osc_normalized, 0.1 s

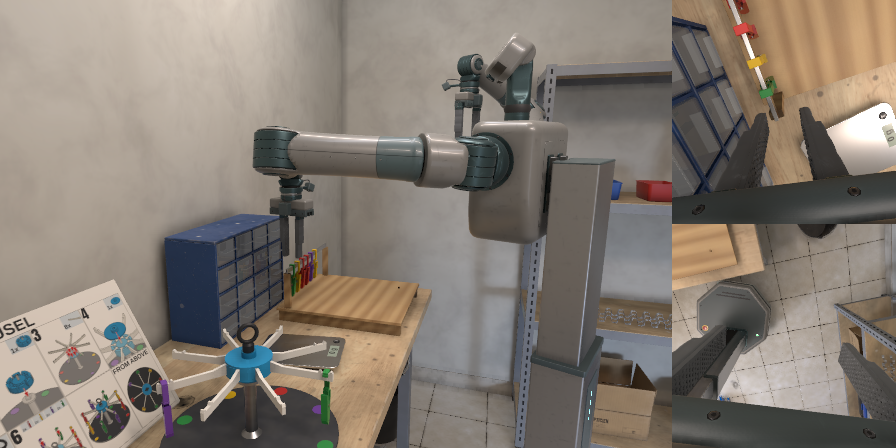R 338 -353 548, 0 0 -100, 0 -100 0, 128. L 606 270 219, 0 1 -100, -98 -18 0, 36. Base. Camera -336 1221 571, 62 -76 -19, -78 -63 0

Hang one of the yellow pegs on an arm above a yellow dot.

[-0.001, -0.003, -0.001, 0.000, 0.000, 0.000, -1.00, 0.066, -0.135, 0.011, -0.004, 0.008, 0.036, 0.44, 0.000, 0.000, 0.000]
